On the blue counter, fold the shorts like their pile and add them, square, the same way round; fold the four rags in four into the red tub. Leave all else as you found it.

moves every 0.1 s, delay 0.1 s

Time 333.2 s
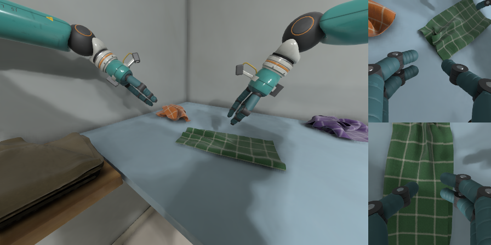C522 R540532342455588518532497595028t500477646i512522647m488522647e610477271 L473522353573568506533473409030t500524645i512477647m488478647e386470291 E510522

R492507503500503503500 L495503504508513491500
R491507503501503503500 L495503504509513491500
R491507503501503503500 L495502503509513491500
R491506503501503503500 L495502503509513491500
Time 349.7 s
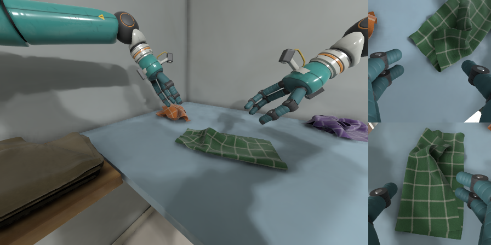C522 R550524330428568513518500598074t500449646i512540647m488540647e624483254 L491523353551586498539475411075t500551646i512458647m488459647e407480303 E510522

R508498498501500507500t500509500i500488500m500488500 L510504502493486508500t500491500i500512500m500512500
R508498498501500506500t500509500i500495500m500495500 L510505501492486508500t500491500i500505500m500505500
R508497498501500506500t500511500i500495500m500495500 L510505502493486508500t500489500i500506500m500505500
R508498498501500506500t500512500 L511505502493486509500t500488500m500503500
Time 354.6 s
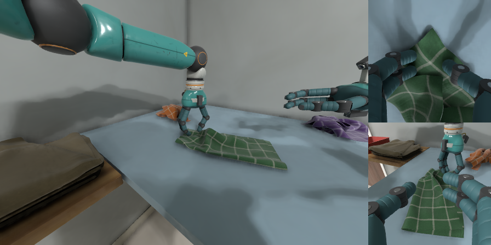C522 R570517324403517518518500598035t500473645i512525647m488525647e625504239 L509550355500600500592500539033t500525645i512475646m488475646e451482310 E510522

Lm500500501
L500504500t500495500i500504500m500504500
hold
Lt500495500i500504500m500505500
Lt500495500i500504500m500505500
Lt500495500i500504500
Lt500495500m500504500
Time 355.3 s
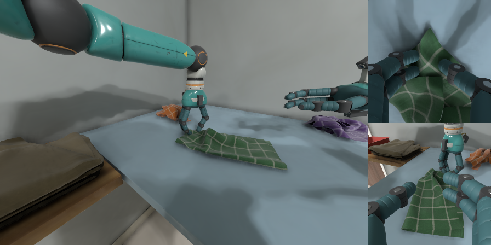C522 R570517324403517518518500598035t500473645i512525647m488525647e625503239 L509550355500600500592500539024t500520645i512479646m488480646e451482310 E510522

Lt500496500i500504500m500504500
Lt500496500m500504500
Lt500496501i500503501m500504501
Lt500496501i500503501m500504501
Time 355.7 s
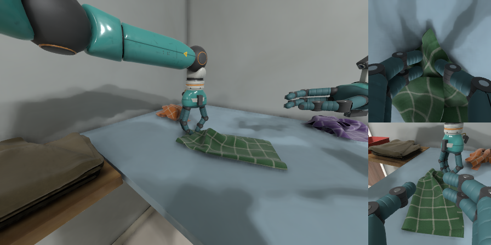C522 R570517324403517518518500598035t500473645i512525647m488525647e625503239 L509550355500600500592500539014t500515645i512484646m488484646e450482310 E510522

Lt500496500i500503500m500504500
Lt500495500i500504500m500505500
Lt500495500i500505500m500505500
Lt500496500m500505500
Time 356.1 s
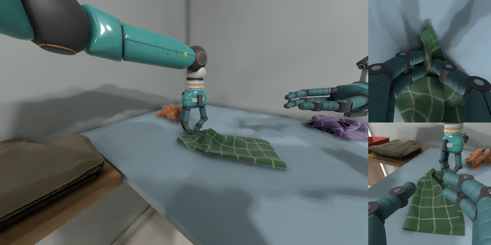C522 R570517324403517518518500598035t500473645i512525647m488525647e625503239 L509550355500600500592500539005t500510645i512487646m488489647e450482310 E510522

Lt500496500i500504500m500505500
Lt500499500i500505500m500506500
Lm500503500
Lt500500499i500506500m500501499
Li500506499
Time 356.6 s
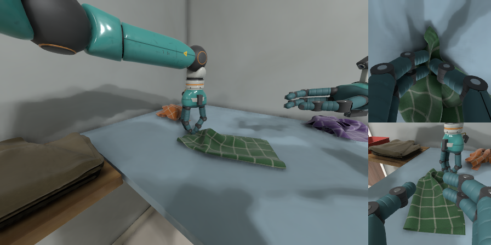C522 R570517324403517518518500598035t500473645i512525647m488525647e625503239 L509550355500600500592500539000t500508646i512492647m488492648e450482310 E510522

L500504500i500506499
Li500501499m500502499
Lt500488495i500508496m500510496
Lt500478488i500516492m500518492
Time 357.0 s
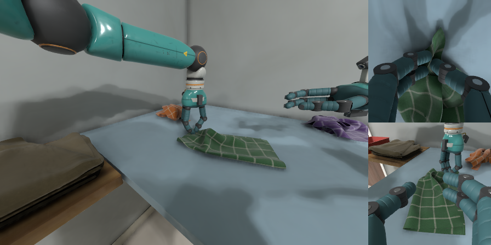C522 R570517324403517518518500598035t500473645i512525647m488525647e625503239 L509550355500600500592500539000t500509646i512494647m488492647e450482310 E510522

Lt500471482i500523488m500523488
L499504499
Li500522488
Lt500479486m500513493
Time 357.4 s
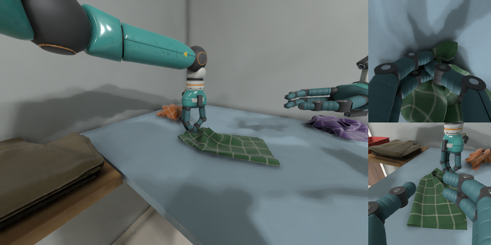C522 R570517324403517518518500598035t500473645i512525647m488525647e625503239 L509550355500600500592500539000t500500642i512496646m488503642e450482310 E510522

L499504499i500521488
hold
L499505499
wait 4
L499504499
hold
hold
hold
L500499500500500500500
L500497500
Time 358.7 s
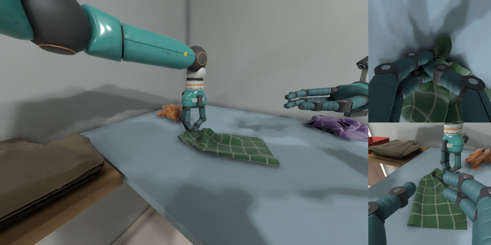C522 R570517324403517518518500598035t500473645i512525647m488525647e625503239 L509550355500600500592500539000t500500642i512496646m488504642e450482310 E510522

L499493500
L499488500
L500486500
L501486500
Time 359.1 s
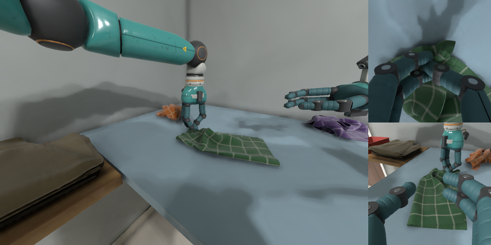C522 R570516324403517518518500598035t500473645i512525647m488525647e625503239 L509546355500600500592500539000t500500641i512496646m488504642e449479311 E510522

L500486500
L500487500
L500489500
L500492500
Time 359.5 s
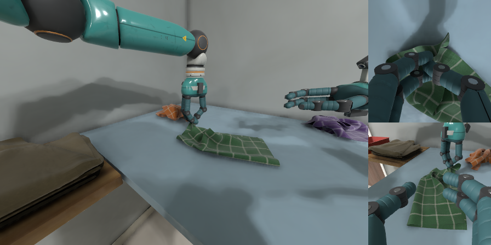C522 R570517324403517518518500598035t500473645i512525647m488525647e625503239 L509540355500600500592500539000t500500641i512496646m488504642e449477311 E510522

hold
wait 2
L500500499
L500498499
R499500500 L500494499
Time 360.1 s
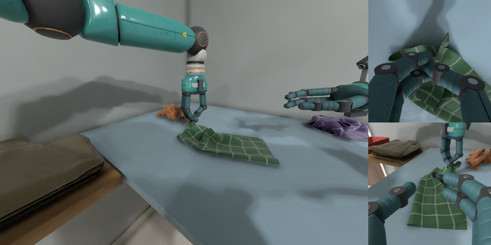C522 R570517324403517518518500598035t500473645i512525647m488525647e625503239 L509539355500600500592500539000t500500641i512496646m488504642e449476311 E510522

R498500500e497506500 L500489498
R497501500500500501500e495509500 L500484497
R497501501e496508500 L500481497
R497500501500500501500 L501479496
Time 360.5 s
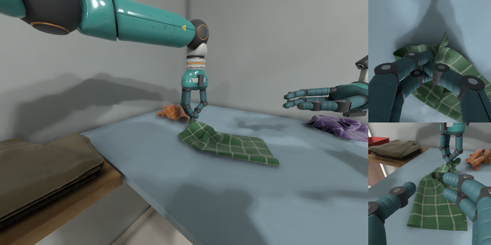C522 R569517324403516518518500598035t500473645i512525647m488525647e624505239 L509534354500600500592500539000t500500641i512496646m488504642e448473311 E510522

R496500500500500502500 L500480495499499500500
R496500500 L500478496
R497501500500500501500 L500480496
R497500501501500501500 L501480496
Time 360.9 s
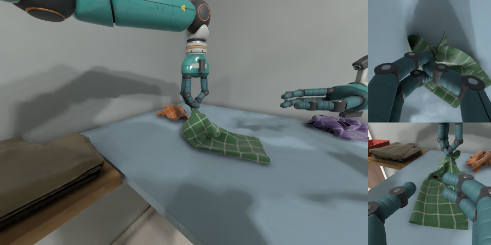C522 R568516325403514518518500598035t500473645i512525647m488525647e623507239 L509525352500600500591500540000t500500641i512496646m488504642e446469312 E510522

R496500501 L501479495
R496500501500500502500 L500480493
R497500501 L500480493
R497500501500500501500 L500480493
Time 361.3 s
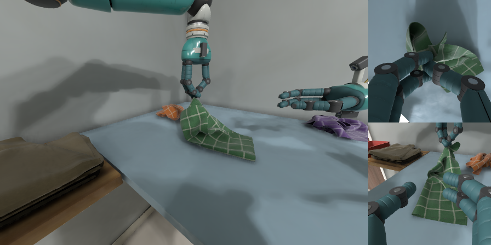C522 R566516325402512518518500598035t500473645i512525647m488525647e622508240 L509516350500600500591500540000t500500641i512496646m488504642e445464312 E510522

R497500500500500501500 L500480493
R497501500500500501500 L500480492
R497500501500500501500 L500480492
R496500501501500502500 L499481493
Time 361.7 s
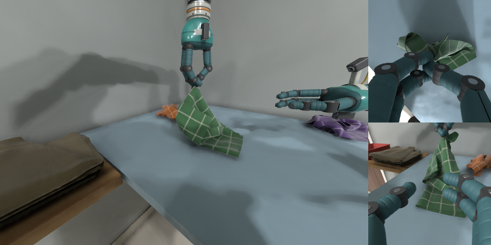C522 R565517325402510518518500598035t500473645i512525647m488525647e621509240 L510507346500600500592500540000t500500641i512496646m488504642e444460312 E510522

R496500501 L500481493
R497501500500500501500 L500480492
R497500500500500501500 L500480492
R497500500 L500480493e499483497
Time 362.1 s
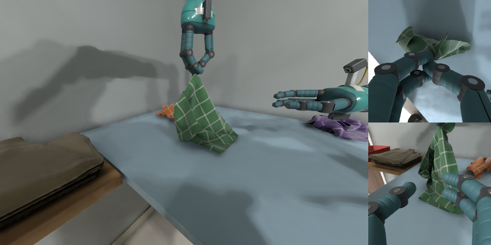C522 R563516326402508518518500598035t500473645i512525647m488525647e621510240 L509498343500600500591500541000t500500641i512496646m488504642e444455311 E510522

R497500501500500501500 L500480493e498480496
R497500501500500502500 L500480492e498481496
R496501500 L500482492e499482496
R496500501501500501500 L500479493e499481495
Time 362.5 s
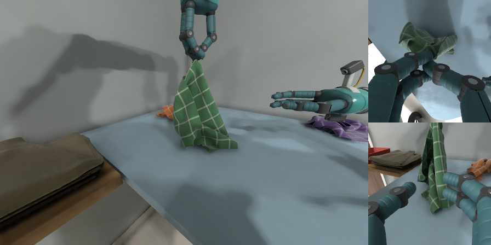C522 R562517326402506518518500598035t500473645i512525647m488525647e620511241 L509490340500600500591500541000t500500641i512496646m488504642e443448310 E510522

R497500501 L500480493
R497500501500500501500 L500481493
R497500500 L499480494500501500500e500484495
R497501500500501502500 L497479495e498479493
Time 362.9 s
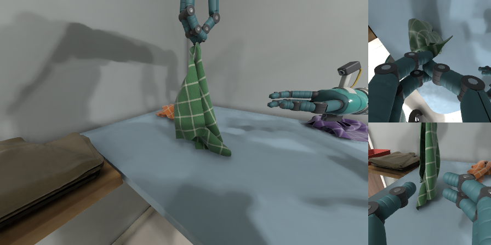C522 R561517326402505518518500598035t500473645i512525647m488525647e619512241 L509481337500600500591500541000t500500641i512496646m488504642e443441308 E510522

R497500501 L495479497e498482494
R496500501500500501500 L494480498e500484494
R496500501500500501500 L495480498e499483493
R497501500501500501500 L495480498e499485493
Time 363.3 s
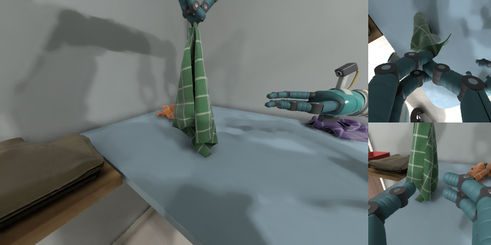C522 R559517327402503519519500598035t500473645i512525647m488525647e618513241 L507471335500600500592500540000t500500641i512496646m488504642e442433305 E510522

R497500500501500501500 L496481498e500486493
R497500500500500501500 L496486498e500488494
R499498501500500501500 L497488499e500489495
hold
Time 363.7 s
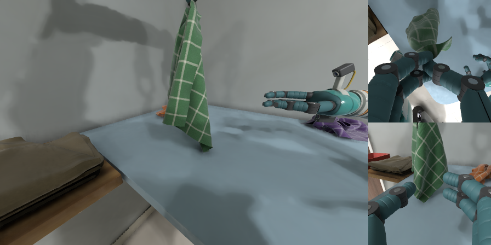C522 R558516327402501519519500598035t500473645i512525647m488525647e618514241 L506463334500600500592500540000t500500641i512496646m488504642e442426302 E510522

L500500500
hold
hold
hold
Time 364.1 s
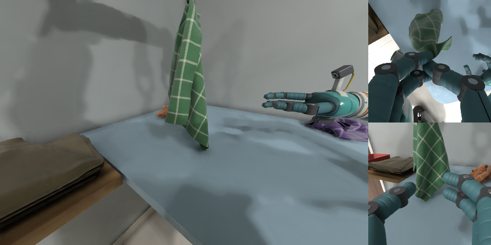C522 R558517327402500519519500598035t500473645i512525647m488525647e617515241 L505463334500600500592500540000t500500641i512496646m488504642e442426302 E510522

hold
hold
hold
hold
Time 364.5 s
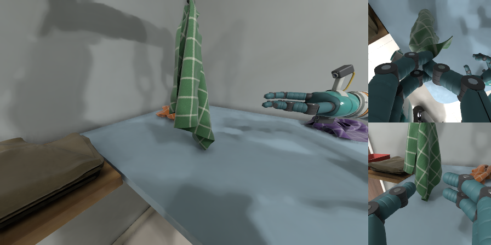C522 R558517327402500519519500598035t500473645i512525647m488525647e617515241 L505462334500600500592500540000t500500641i512496646m488504642e442426302 E510522

hold
hold
hold
hold
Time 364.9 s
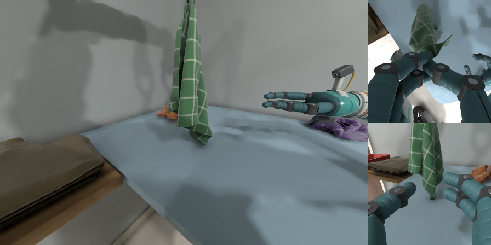C522 R558517327402500519519500598035t500473645i512525647m488525647e617515241 L505462334500600500592500540000t500500641i512496646m488504642e442426302 E510522

hold
hold
hold
hold
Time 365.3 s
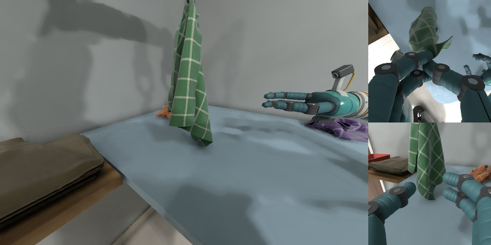C522 R558517327402500519519500598035t500473645i512525647m488525647e617515241 L505463334500600500592500540000t500500641i512496646m488504642e442426302 E510522

hold
hold
hold
hold
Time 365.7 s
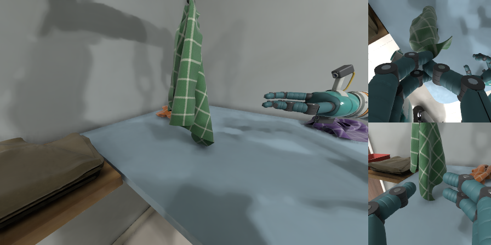C522 R558517327402500519519500598035t500473645i512525647m488525647e617515241 L505463334500600500592500540000t500500641i512496646m488504642e442426302 E510522

hold
hold
hold
hold
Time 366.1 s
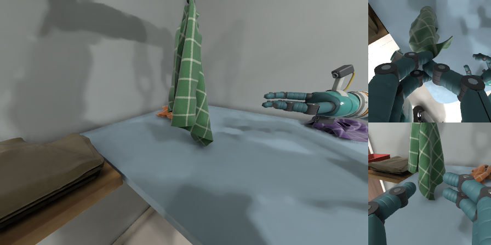C522 R558517327402500519519500598035t500473645i512525647m488525647e617515241 L505463334500600500592500540000t500500641i512496646m488504642e442426302 E510522

hold
hold
hold
hold
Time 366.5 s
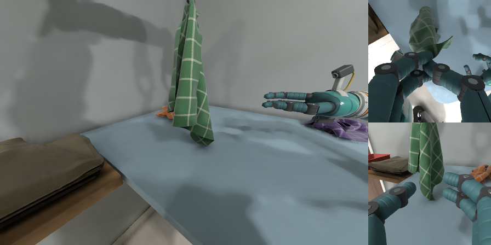C522 R558517327402500519519500598035t500473645i512525647m488525647e617515241 L505463334500600500592500540000t500500641i512496646m488504642e442426302 E510522

hold
hold
hold
hold
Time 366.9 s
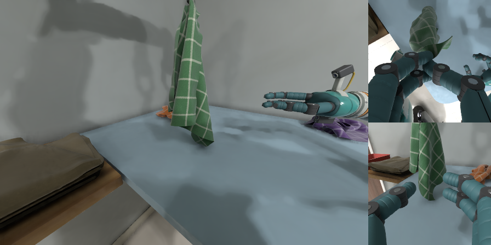C522 R558517327402500519519500598035t500473645i512525647m488525647e617515241 L505463334500600500592500540000t500500641i512496646m488504642e442426302 E510522

hold
hold
hold
hold
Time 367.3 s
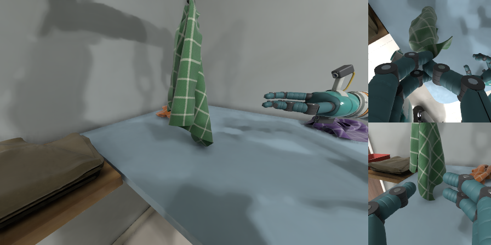C522 R558517327402500519519500598035t500473645i512525647m488525647e617515241 L505463334500600500592500540000t500500641i512496646m488504642e442426302 E510522

hold
hold
hold
hold
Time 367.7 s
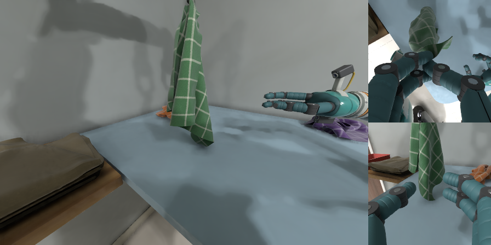C522 R558517327402500519519500598035t500473645i512525647m488525647e617515241 L505463334500600500592500540000t500500641i512496646m488504642e442426302 E510522

hold
hold
hold
hold
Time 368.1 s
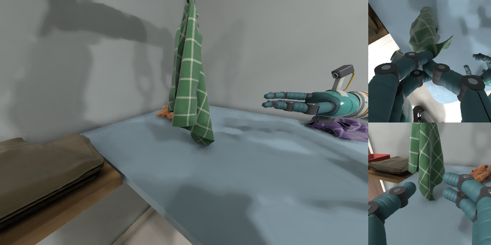C522 R558517327402500519519500598035t500473645i512525647m488525647e617515241 L505463334500600500592500540000t500500641i512496646m488504642e442426302 E510522

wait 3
L500499500500504500500
L500499499500508500500
L500499499500513500500
L500499499500517500500
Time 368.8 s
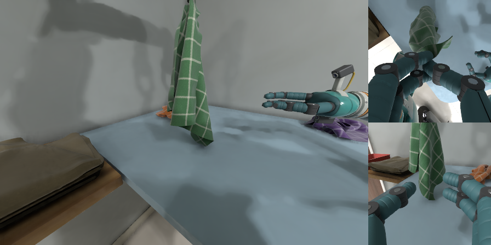C522 R558517327402500519519500598035t500473645i512525647m488525647e617515241 L505462334500600499596500529000t500500641i512496646m488504642e442426302 E510522

L500499499500518500500
L500498499501518500500e499493496
L500498499501518500500
L499498499500518500500
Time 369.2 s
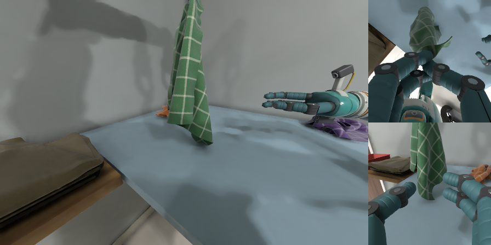C522 R558517327402500519519500598035t500473645i512525647m488525647e617515241 L505461333500600500600500505000t500499641i512496646m488504642e442425301 E510522

L499499499500518500500
L500498499500518500500
L500498499500518500500
L500498499500518500500e500495497
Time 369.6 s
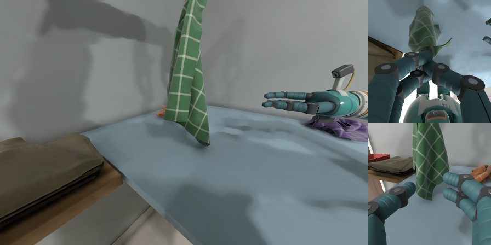C522 R558517327402500519519500598035t500473645i512525647m488525647e617515241 L505461333500600500597500477000t500499641i512496646m488504642e442425301 E510522

L500499499500518500500e499490494
L500498498500518500500
L499498498500518500500
L499498499500518500500
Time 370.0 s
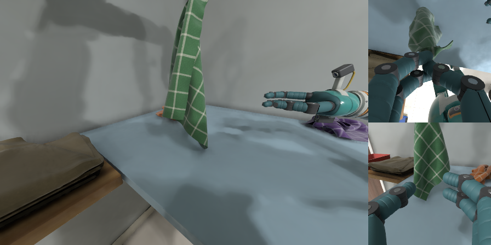C522 R558517327402500519519500598035t500473645i512525647m488525647e617514241 L505460332499600500587500451000t500499641i512496646m488504642e441423300 E510522

L500498499500518500500
L501499499500518500500
L500499499500518500500
L499498499500518500500e498494496
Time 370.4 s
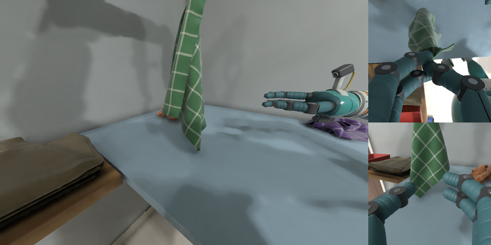C522 R558517327402500519519500598035t500473645i512525647m488525647e617514241 L505459332499600500570500429000t500499641i512496646m488504642e442424301 E510522

L499498499500518500500
L500498499501518500500
L500500499500518500500
L500500499500518499500
